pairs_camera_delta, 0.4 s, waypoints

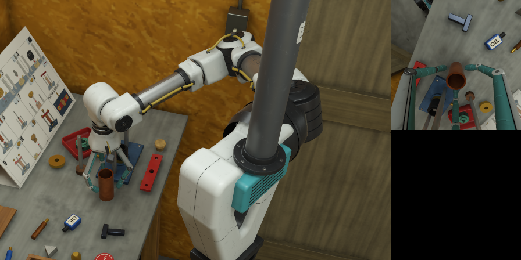R -249 147 1628, -7 75 66, -97 -19 11, 55, tips 0 -34 199, 29 17 199, -30 17 200. Base. Camera 2078, 8 -75 -66

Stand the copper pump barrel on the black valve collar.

position x=+0 y=+1 z=+1 rotation rx=+0.2 ry=-0.4 rz=+0.2 grip=-5 thumb thumb_x=+0 thumb_y=+3 thumb_z=+0 index index_x=-3 index_y=-2 index_z=+0 middle middle_x=+4 middle_y=-1 middle_z=+0 | base forward=+0 left=+0 turn_left=+0.0
